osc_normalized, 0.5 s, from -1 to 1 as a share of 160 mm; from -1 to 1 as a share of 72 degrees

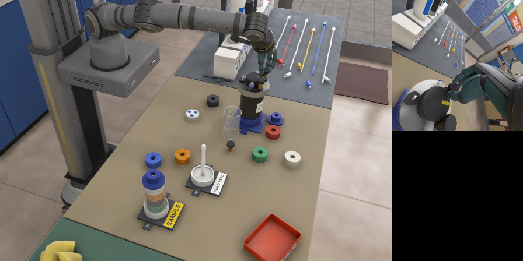R 630 31 201, 0 0 -100, 38 93 0, 17, tips 13 23 104, 18 54 105, 4 52 105. Base. Camera 777 -1001 830, -26 70 -66, 93 36 1

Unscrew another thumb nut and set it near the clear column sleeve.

[-0.003, 0.002, 0.000, 0.000, 0.000, -0.073, 0.46, -0.007, -0.104, 0.026, 0.006, 0.073, 0.020, -0.003, 0.045, 0.013, 0.000, 0.000, 0.000]
